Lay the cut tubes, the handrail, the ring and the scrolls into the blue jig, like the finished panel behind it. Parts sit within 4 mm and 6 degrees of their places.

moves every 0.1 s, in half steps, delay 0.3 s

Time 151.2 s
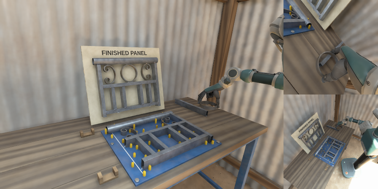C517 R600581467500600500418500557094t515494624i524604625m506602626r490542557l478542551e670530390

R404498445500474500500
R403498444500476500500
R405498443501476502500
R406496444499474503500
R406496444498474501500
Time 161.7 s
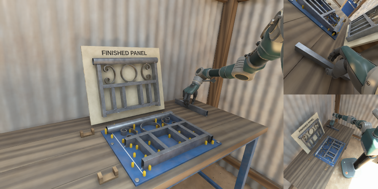C517 R584591494498600499416498445033t515523624i524571626m506571625r490540566l479539560e624522435

Rt500506500i500493500m500495500
hold
Ri500493500m500495500
Rt500505500i500493499m500494500
Rt500504500i500493500m500495500
Rt500504500i500494500m500494500
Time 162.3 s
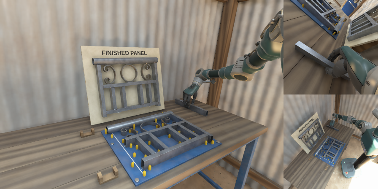C517 R584592494498600499417498445025t515527624i524566626m506567626r490540566l479539560e624522435

Rt500499500i500499500m500494500
Rm500494500
Rt501507498i499494498m500498498
Rt502517495i499490497m500496497r500500498l500500498
Rt502525492i498487496m499493495r500500497l501500497
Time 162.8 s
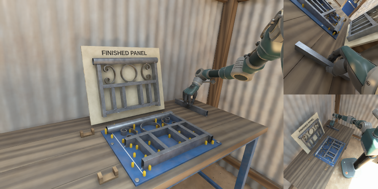C517 R584592493498600499416498445015t515529625i524560626m506559626r490540566l479539560e624522435

Rm499492496
R500490496t502523492r500500497l501501497
R500478496i497487495r500500497
R502458495m500491496l500500498
R502434492r500500497l500500498
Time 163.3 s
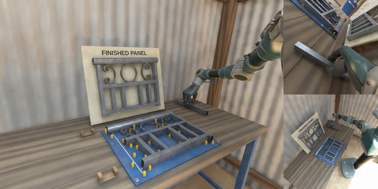C517 R584592494498600499416498445012t515531624i524558626m506559625r490540563l479539557e624522435

R497426479
R490436457t504522492r500501497l500501498
R480458431501500502500e565490478
R469478410
R460492399r499501498l500501498
